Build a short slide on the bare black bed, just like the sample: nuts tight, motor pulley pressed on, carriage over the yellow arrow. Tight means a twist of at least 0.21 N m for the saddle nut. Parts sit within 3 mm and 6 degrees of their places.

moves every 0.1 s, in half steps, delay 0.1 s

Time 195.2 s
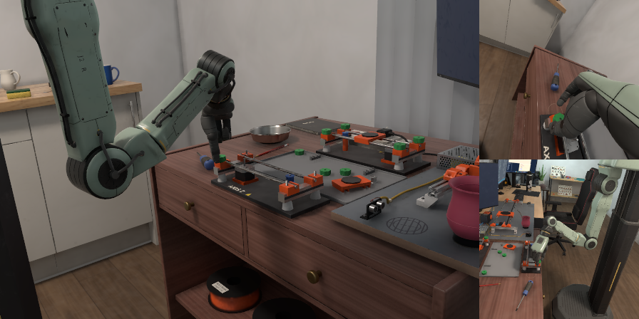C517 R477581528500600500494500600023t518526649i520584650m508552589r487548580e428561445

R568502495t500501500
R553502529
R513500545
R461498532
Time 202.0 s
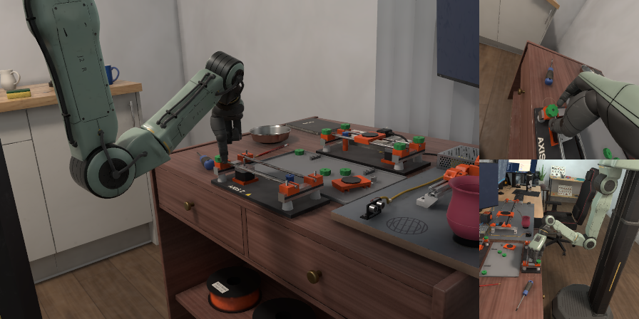C517 R484581527500600501501499600018t520530648i520583650m508552589r487548580e429561446

R491500499503512499500t499498501i499502501m500500501r500500501
Rt500499500
hold
Rt500501500i500498500
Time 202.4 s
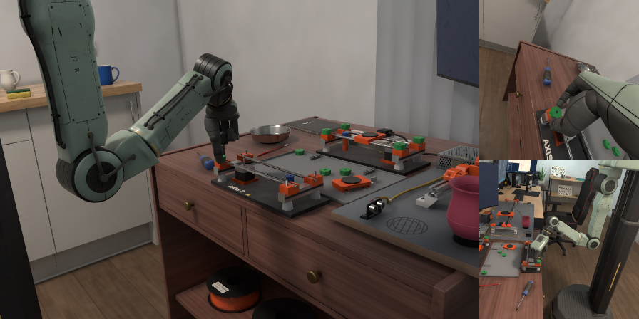C517 R482581526501600503511497599018t519531649i520583650m508552589r487548580e425561442

Rt500504501i501494500
Ri501493500
Rt500505500i501494500
Rt500502499i500498499
Rt501512497i502488497m500500499r500500498
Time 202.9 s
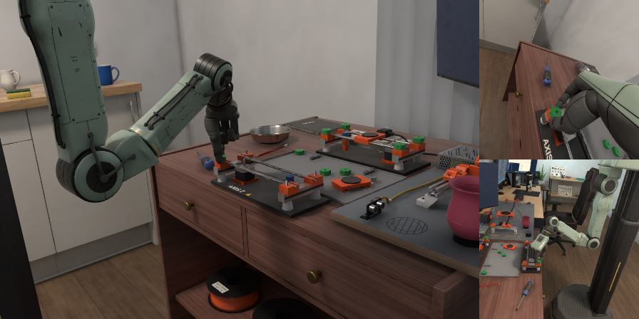C517 R482581526501600503510497599013t519533649i521578650m508552589r487548580e425561442

Rt502522493i503479493m500500496r500500496
Rt503529490i505472489
R498500499500502500500i504473490m500500496r500500496
R499498502500514500500i504473490m500500496r500500497
R499498502500526500500m500500496r500500497
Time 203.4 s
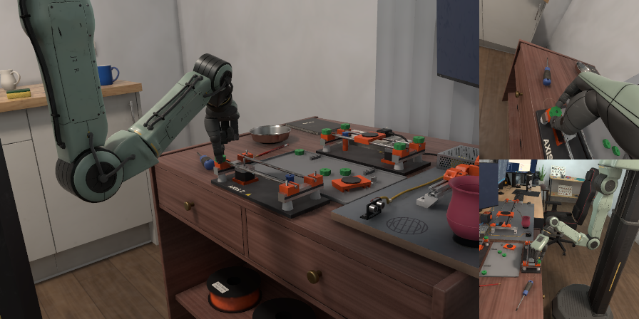C517 R482581526500600503512497599010t519535648i521576650m508552585r487549575e425561442

R500498500500532500500m500500496r500500497
R500498500500532500500
R500498500501534498500t506528491m500500496r500501497
R500498500501534498500
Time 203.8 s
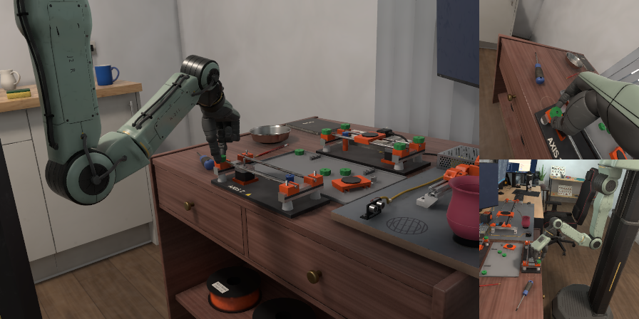C517 R482581526501600502535497594011t517534648i521576650m508552580r487549572e422561439

R500498500500532500500m500501497r500501497
R500498500500532500500
R500498500501534498500m500501498r500501498
R498498499501534498500
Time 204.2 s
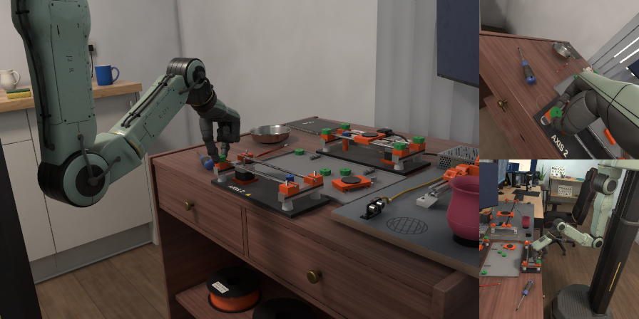C517 R482581527502600502557497582011t516534648i521576650m509553577r487550569e420561436

R498498499500534500500
R501500498500534500500t509528490m500501500r500501499
R501500498500534500500
R499498497500534500500
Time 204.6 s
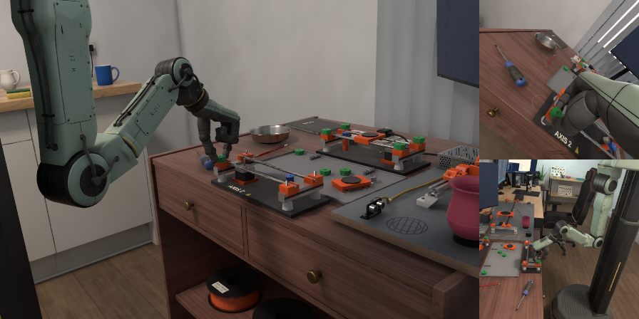C517 R482581527502600502576497565011t516535648i521576650m509554576r487551568e421561434

R500498500500534500500
R500498500498534499500
R499498497498532499500t511528491
R499498497499530502500
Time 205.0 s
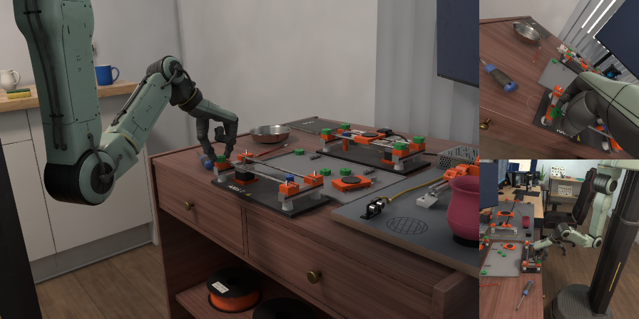C517 R482581527503600502590496544011t514535648i521576650m509554576r487551567e423561436

R499498497499520502500t514529491
hold
hold
R498498499500510500500
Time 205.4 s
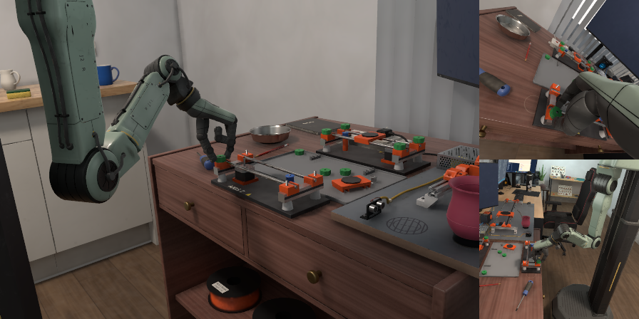C517 R482581526503600501594497534011t514535648i521576650m509554576r487551567e424561439

R500500500500520500500
R499500502500522500500
R497500501499522502500t514529491i504475491
R498500499499514502500
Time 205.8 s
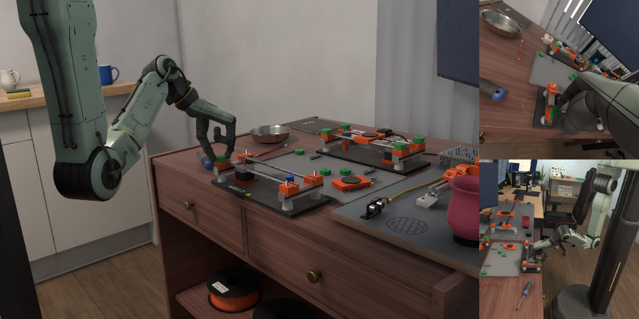C517 R482581526503600501598496522011t514535648i521576650m509554576r487551567e425561441

hold
Rt515529490
R499500502
Rt512522494i503480494
Rt504508498i501493498
Rt499500500i500501500
R499500502500502500500t500499500
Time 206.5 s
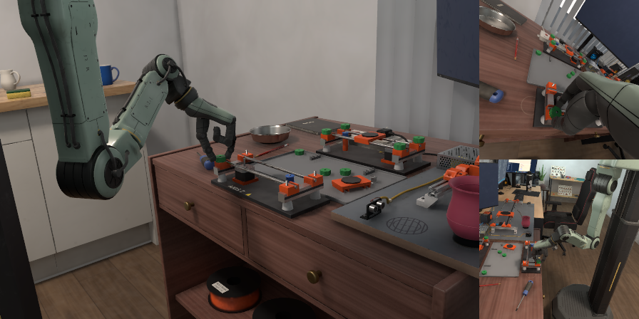C517 R482581526503600500598497518012t515535648i521577650m509554576r487551567e426561442

Rt501499500
Ri500500499
Rt501497500i499502500
Rt502494500i499506500m500499504r500499504
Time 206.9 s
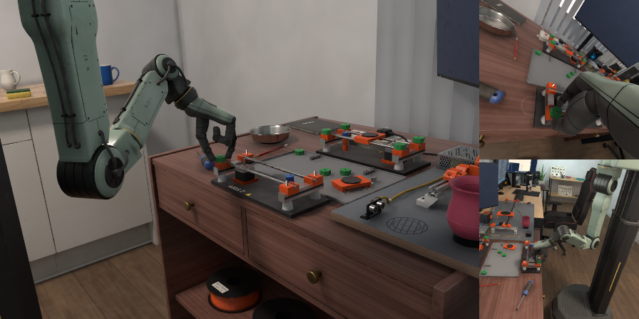C517 R482581526503600500598497517015t515533648i521579650m509554576r487551567e426561443

Rt504495500i499506500m500498508r500497507
Ri500503500m500498509r500497508
Rt503500500m499499508r500499507
Ri500499500m499500503r500500505
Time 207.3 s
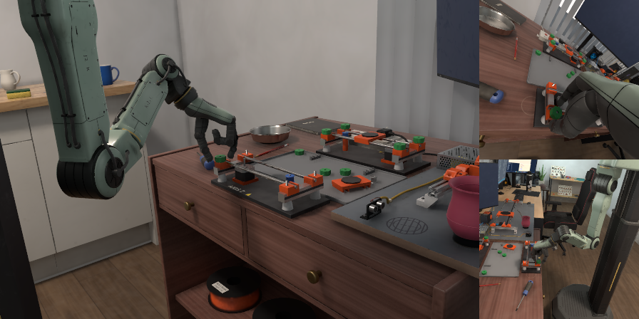C517 R482581526503600500598497517022t518528648i520585650m509552584r487548575e426561443

Rm500500503r500500504
Rm500500503
hold
R500496500m500501502
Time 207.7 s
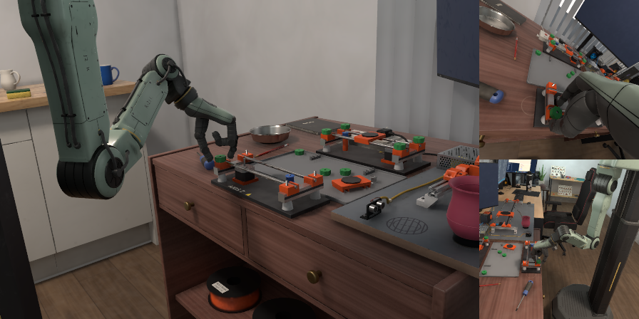C517 R482581526503600500598497517021t519528648i520585650m508552588r487548579e426561443

R502478501500496500500
R509460508500490500500
R531466529500480500500
R556484550499468502500
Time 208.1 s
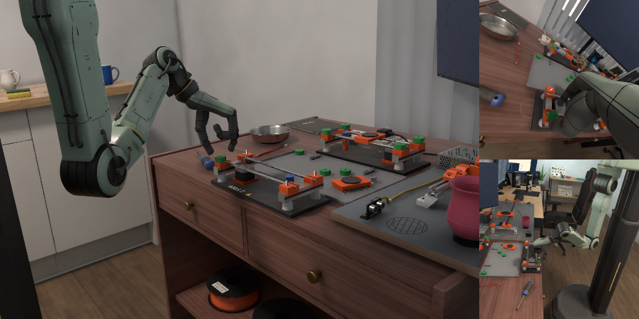C517 R483576528503600501597497523021t519528648i520584650m508552590r487548579e427561445

R567498562499460502500
R572506565500456500500
R573508567501454498500
R572508565501454498500
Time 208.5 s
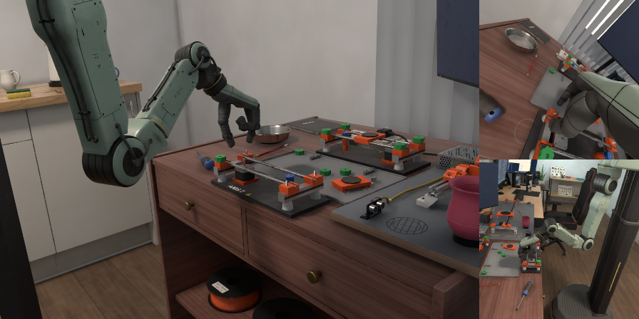C517 R498576542501600500586499551021t519528648i520584650m508552590r487548579e433560456

R572508565501454498500
R573510567502454501500
R573510567502454501500
R573508567503454499500
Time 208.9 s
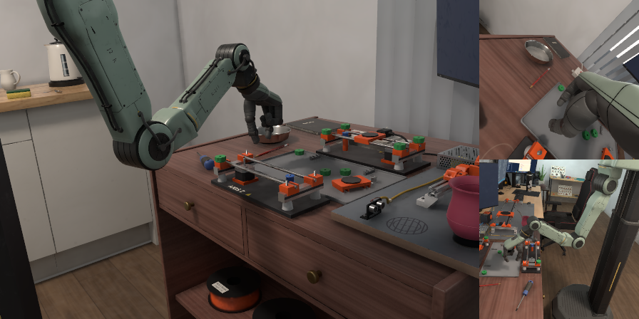C517 R513578556501600499563500578021t519528648i520584650m508552590r487548579e446556468

R570508564503454499500
R567508562503456499500
R560506555503462499500
R552506548503468499500
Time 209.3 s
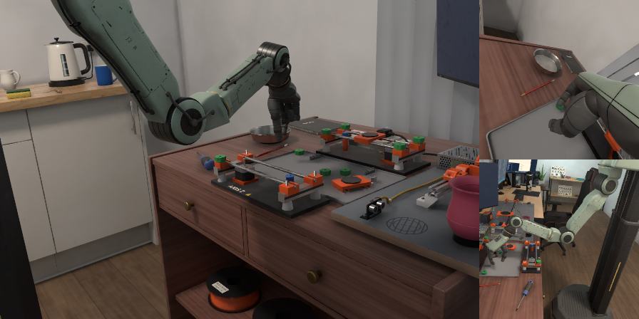C517 R528580570500600500533500594021t519528648i520584650m508552590r487548579e463547480

R547506544500470500500
R542512541500474500500
R537522535503478499500
R533528530503482499500
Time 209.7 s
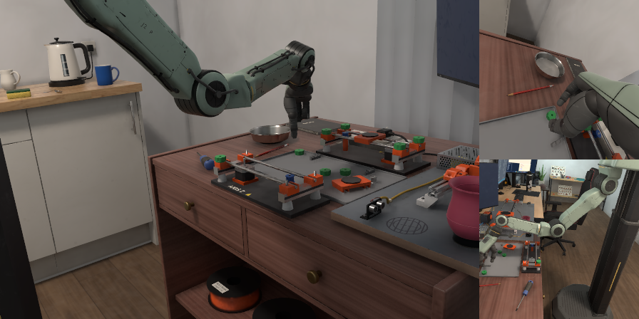C517 R538582579500600499512501599021t519528648i520584650m508552590r487548579e476535490

R521532519501488498500
R507538507501492498500
R499530502
hold
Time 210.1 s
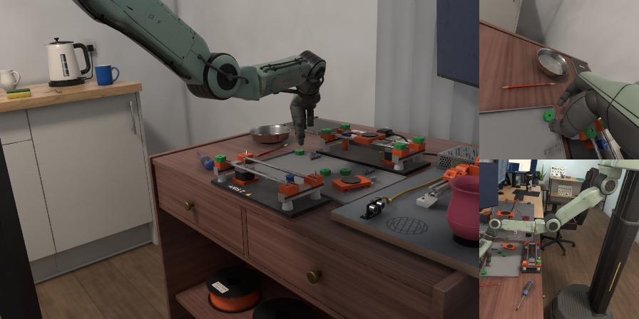C517 R542589583500600499503501600021t519528648i520584650m508552590r487548579e483527495

R498502499
hold
R500502500t500499500i500501500
R500514500
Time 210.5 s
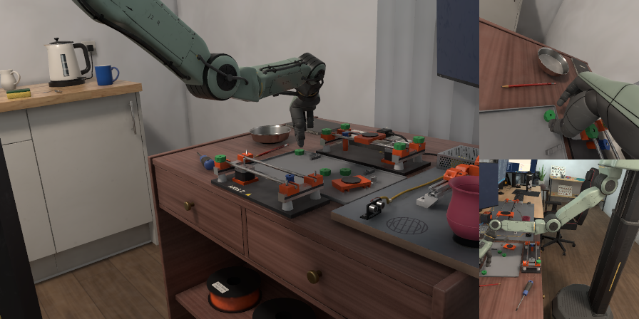C517 R542590583501600500503500600021t519528648i520584650m508552590r487548579e483527494

R499528502t500501500i500499500
R499526497t500503500i500496500m500500499
R500516490t500501500i500499500m499500500
R498508484i500499500
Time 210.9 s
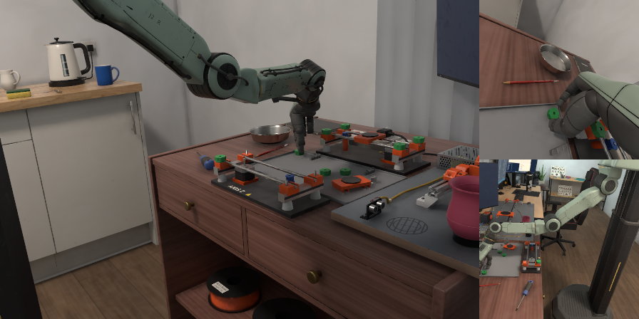C517 R542595582500600500503500600019t519529648i520583650m508553589r487548579e483527495

R498504484m500500501
R500508490
R501514496
R500512500
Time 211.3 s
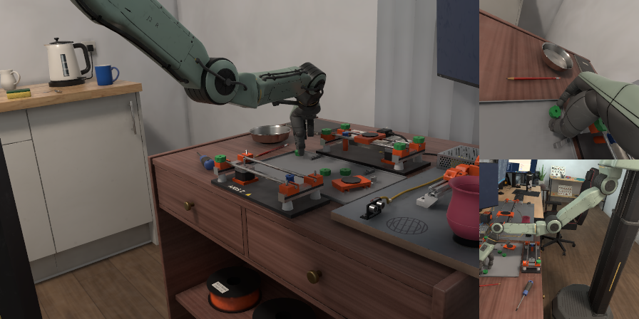C517 R542597580501600500503500600020t519529648i520583650m508552590r487548579e482529492

hold
R500500500
Rt500501500i500498500
Rt500504500i500495500
Ri500494500
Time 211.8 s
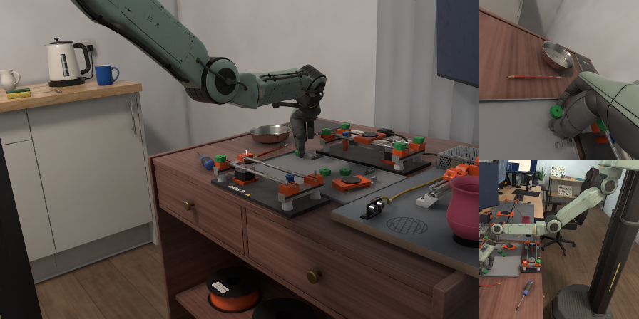C517 R542598580500600500503500600019t519529648i520582650m508552590r487548579e482529493

Rt500504500i500494500
Rt500504500i501494500
Rt500502500i500497499m500500499
Rt501506499i501493498m500500497r500500498
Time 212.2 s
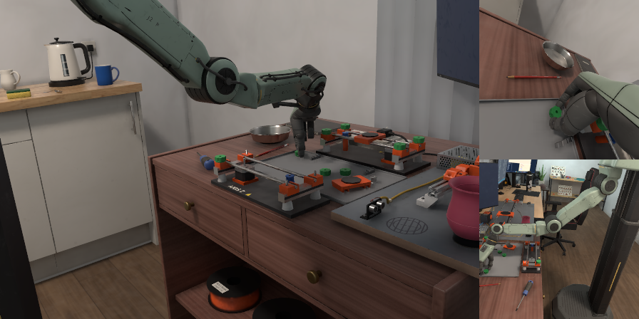C517 R542597580501600500503500600014t519532649i520578651m508552590r487548579e482529493

Rt501511497i502489496m500499496r500500496
Rt501513497i502488497m500500496
Rt501514497i502487497m500500496r500500496
Rm500500496r500500497
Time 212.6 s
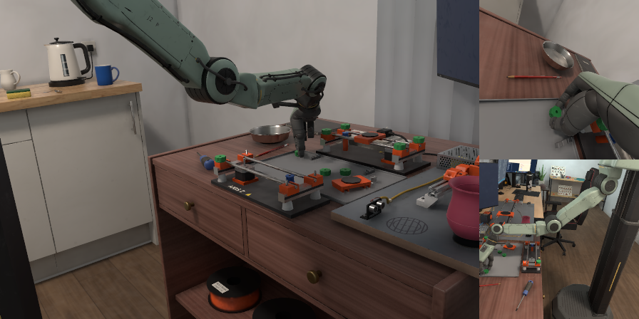C517 R542598580500600500503500600012t519533649i521576650m508552586r487548576e482529493

Rm500500496r500500497
Rt502513497m500500496r500501497
hold
R494484494m500500496r500501497
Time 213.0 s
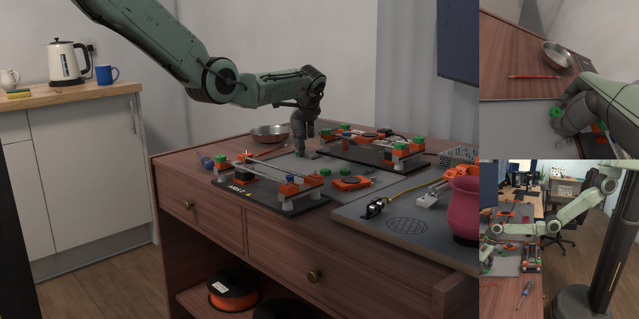C517 R542598580500600500503500600012t519533649i521576650m508553581r487549572e482529493

R486464485499498502500
R472462474m500501497r500501497
R461472464500498500500
R454480457500498500500
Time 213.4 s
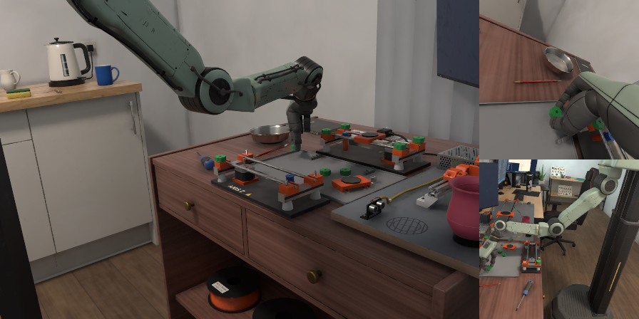C517 R537591576500600500502500600012t519533649i521576650m508553577r487550569e479534489

R449478451499496502500m500501499r500502499
R442476444499496502500
R437474440499496502500
R433472438499496502500
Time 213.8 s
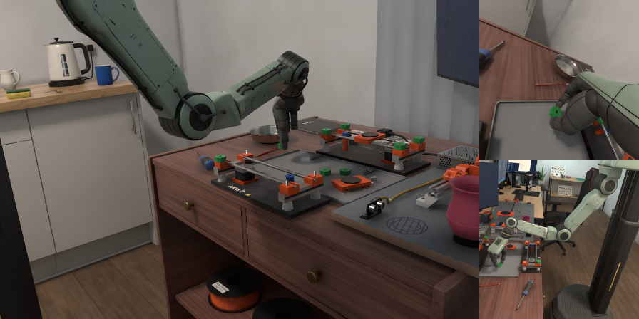C517 R526586564501600501500499600013t519533649i521576650m508554576r487552567e468545480

R432470437499496502500
R433472435498496503500
R433472435498496503500
R433472438497496501500
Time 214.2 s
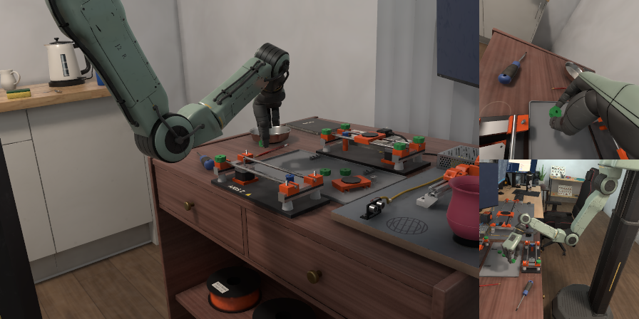C517 R511579550501600501497499600013t519533649i521576650m508554576r487552567e457553469

R444482447497496501500
R459494460498496503500
R479502478
R493502493
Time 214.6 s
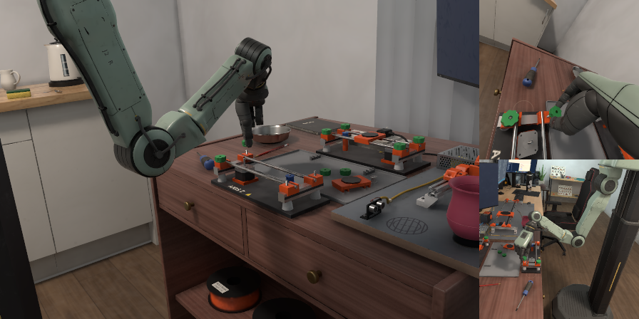C517 R500576540501600501495499600013t519533649i521576650m508554576r487552567e448557461

hold
hold
R500502500
R502506501
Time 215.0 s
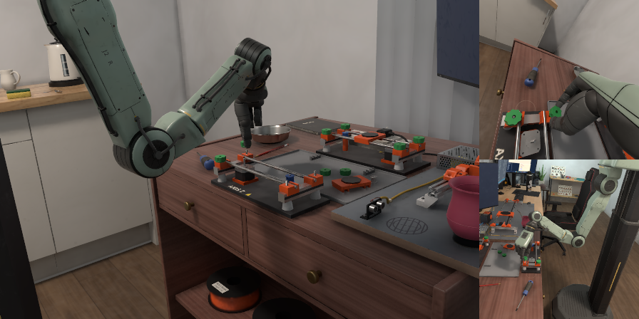C517 R500576540500600500495500600013t519533649i521576650m508554576r487552567e447558461

R502510501t503513496
R502512501
R500512500
R500510500
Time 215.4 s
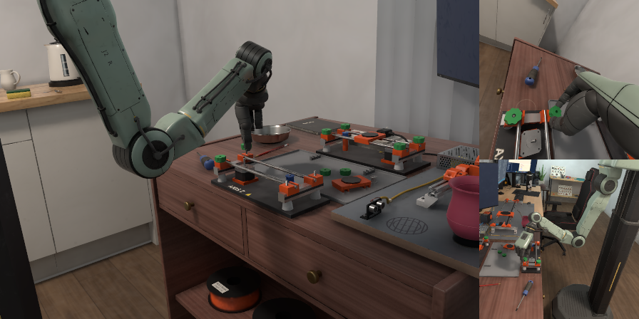C517 R500578540500600500494500600013t520533648i521577650m508554576r487552567e447558460

R500510500
R500510500
R500508500
R500504500
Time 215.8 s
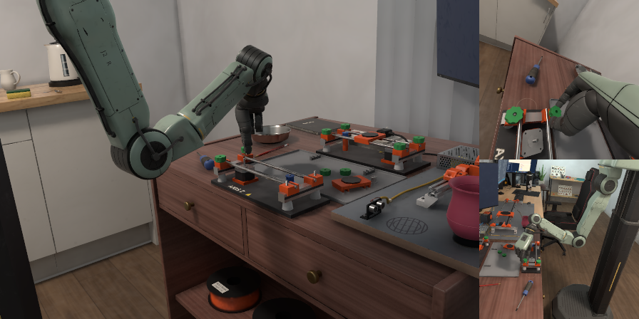C517 R500581540500600500494500600013t520533648i521576650m508554576r487552567e446558460

R500502500
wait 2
R497500498t501508499i501492498
R498498499t500502500i500498500
R514500500t500499500i501500500
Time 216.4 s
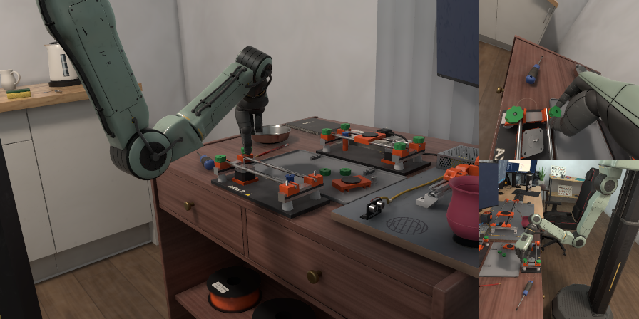C517 R500581540500600500495500600013t520533648i521576650m508554576r487552567e446558459

R532500502i500501500
R528500516t500499500
R504498527t500497500i499503500m500499502r500499502
R460498519t500494500i499507499m500501505r500498506
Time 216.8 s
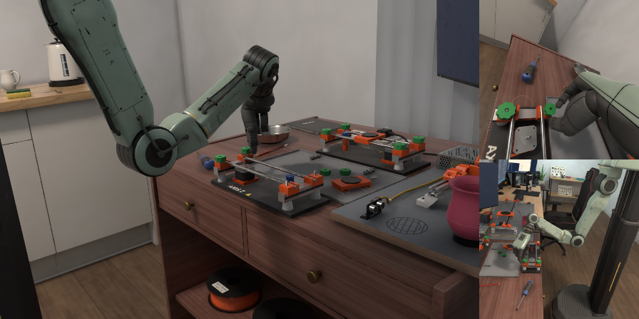C517 R504581541500600500494500600015t521532648i521577651m508554576r487552567e449557462

R431498499t499496500m500500506
R443500471t505500500i499504500m500497507r500499506
R483500454t507506500m499498507r500499506
R537500467t502503500r500499506
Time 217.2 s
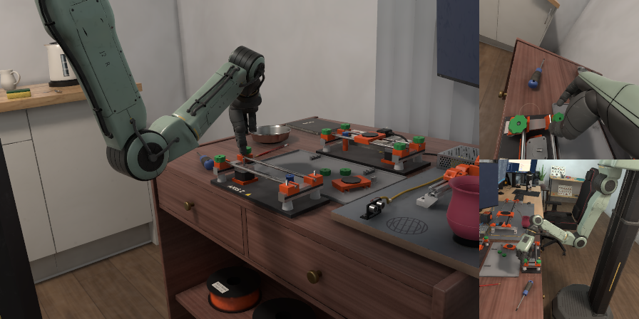C517 R495580541501600500494500600025t518524649i520584650m508553582r487550573e443559458

R571502495t500503500m500501504r500499504
R554502527i500497499
R510500546i500496499m500500503
R459498532
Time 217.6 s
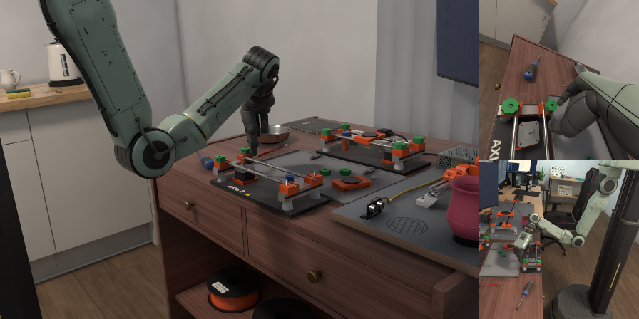C517 R504581539500600500494500600021t520528649i520585650m508552588r487549579e449557461

R431498506
R446500473
R484500456t507509500
R537500467t502504500
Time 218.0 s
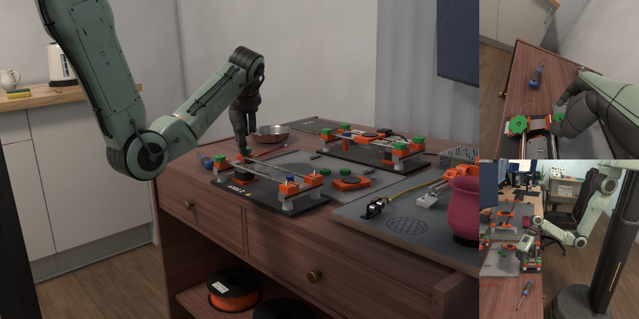C517 R495581541501600500494500600023t518526649i520584650m508552590r487549579e443559458

R569502494t501501500
R554502527t500499500
R513500545
R460498534i500499500
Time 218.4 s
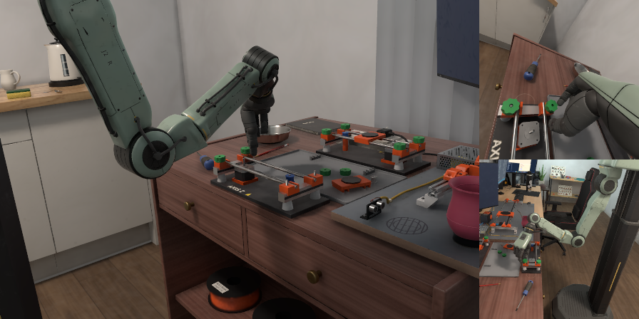C517 R504581539500600500494500600020t520529649i520584650m508552590r487549579e449557460

R429498505
R444498472t504503500
R484500456t507509499
R538502468t502503500
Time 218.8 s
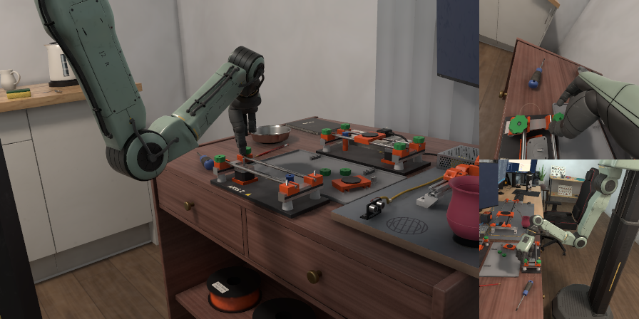C517 R495580540501600500494500600023t518526649i520584650m508552590r487549579e443559458

R568502495t500501500
R554500527
R513500545
R460498534
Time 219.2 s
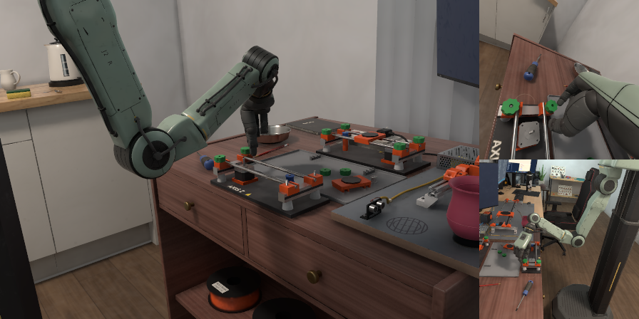C517 R504581539500600500494500600020t520529649i520584650m508552590r487549579e449557461

R429498505
R444500472
R484500456t508508500
R537500467t503503500
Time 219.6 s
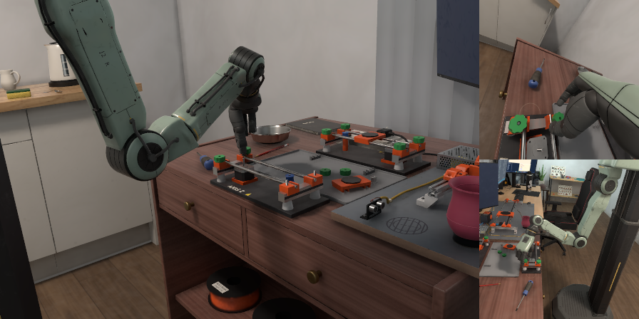C517 R495581540501600500494500600023t518526649i520584650m508552590r487549579e443559458

R568502495t501500500
R554502527t499500500
R513500545
R460498534t499500500
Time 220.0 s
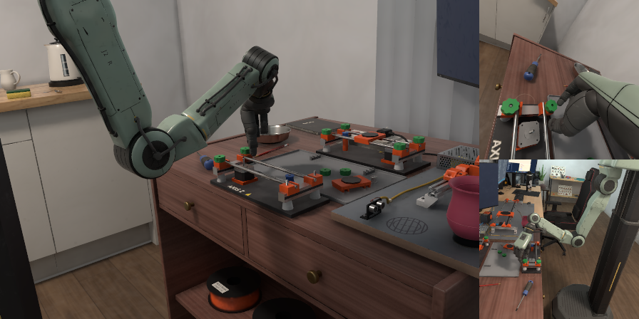C517 R504581539500600500494500600020t520529649i520584650m508552590r487549579e449557460

R429498505
R444498472
R485500454t508508499
R538502468
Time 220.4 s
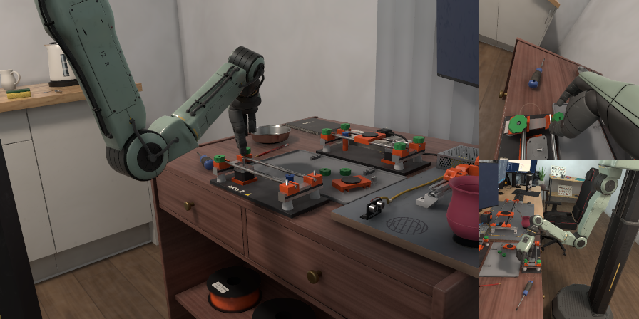C517 R495581540501600500494500600023t518526649i520584650m508552590r487549579e443559458

R568502495t501501500
R554500527t499499500
R513500545
R460498534
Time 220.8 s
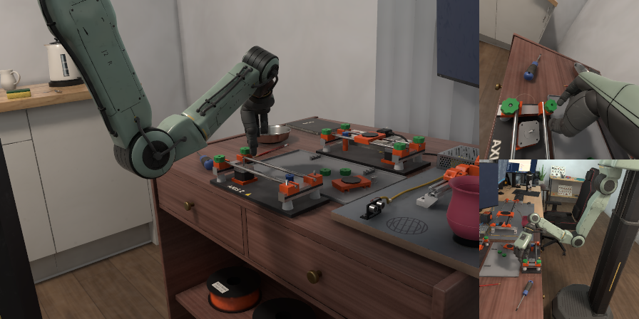C517 R504581539500600500494500600020t520529649i520584650m508552590r487549579e449557461

R429498505
R444500472
R485500454t508508500
R538500468t503503500
